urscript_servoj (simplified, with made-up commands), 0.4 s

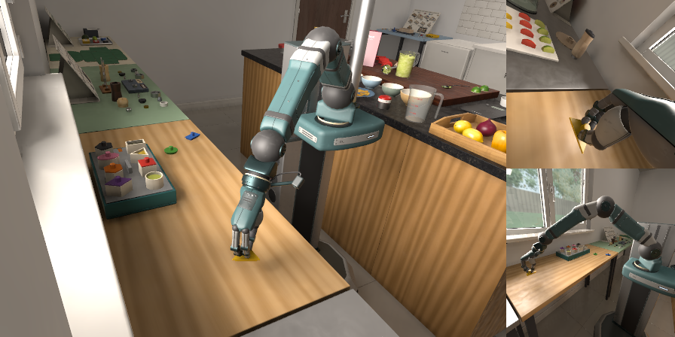R joints 55 48 78 17 0, 478 -563 84, 0 0 -100, 58 -82 0, 9, tips 16 34 124, 24 58 125, 7 57 126. Torso joints 635. Base. Camera 1037 -867 643, -77 42 -48, 46 89 5
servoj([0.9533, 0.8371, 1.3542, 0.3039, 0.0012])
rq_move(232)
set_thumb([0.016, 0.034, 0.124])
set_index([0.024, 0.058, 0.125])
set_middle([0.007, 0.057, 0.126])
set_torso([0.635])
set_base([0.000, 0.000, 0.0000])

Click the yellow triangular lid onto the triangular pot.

servoj([0.9897, 0.7858, 1.1823, 0.5263, -0.0032])
rq_move(255)
set_thumb([0.016, 0.041, 0.123])
set_index([0.023, 0.057, 0.125])
set_middle([0.006, 0.054, 0.124])
set_base([0.000, 0.000, -0.0002])
